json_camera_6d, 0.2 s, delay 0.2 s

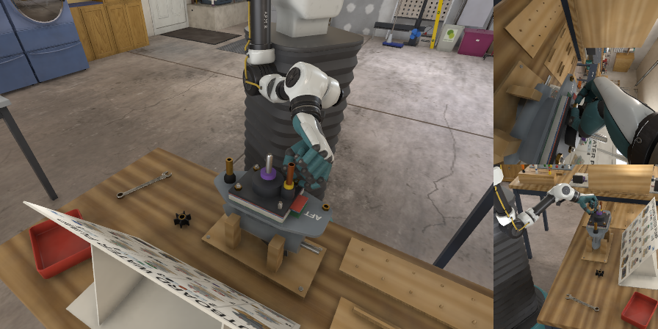R 94 41 545, -55 83 5, 66 47 -59, 1, tips 18 35 106, 18 58 107, 6 43 69, -10 40 61, -21 40 55. Base. Camera 562, 1 -79 -61
{"arm": {"position": [0.094, 0.041, 0.545], "rotation": [0.514, 0.294, 0.806, 0.658, 0.468, -0.590], "gripper": 0.001, "thumb": [0.018, 0.035, 0.106], "index": [0.018, 0.058, 0.107], "middle": [0.006, 0.043, 0.069], "ring": [-0.010, 0.040, 0.061], "little": [-0.021, 0.040, 0.055]}, "base": [0.000, 0.000, 0.000]}

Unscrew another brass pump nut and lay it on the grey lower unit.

{"arm": {"position": [0.095, 0.041, 0.543], "rotation": [0.354, 0.212, 0.911, 0.852, 0.328, -0.408], "gripper": 0.003, "thumb": [0.018, 0.032, 0.106], "index": [0.018, 0.060, 0.107], "middle": [0.006, 0.043, 0.070], "ring": [-0.010, 0.040, 0.062], "little": [-0.021, 0.040, 0.056]}, "base": [0.000, 0.000, 0.000]}
